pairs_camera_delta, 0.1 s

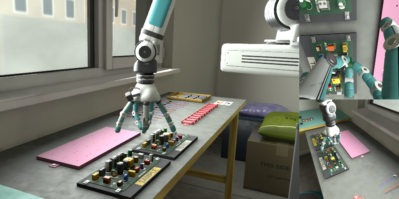R -19 92 1027, -3 98 18, -13 -18 97, 8, tips 0 -11 146, 89 -29 145, 7 10 146, -7 10 146, -94 -30 144. Camera 348, 3 -98 -18

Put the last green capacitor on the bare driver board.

position x=+45 y=-5 z=+34 rotation rx=-0.3 ry=+24.2 rz=+4.2 grip=-8 thumb thumb_x=+0 thumb_y=+13 thumb_z=-8 index index_x=+0 index_y=+0 index_z=+0 middle middle_x=-7 middle_y=-9 middle_z=-6 ring ring_x=+7 ring_y=-10 ring_z=-7 little little_x=+0 little_y=+0 little_z=+0
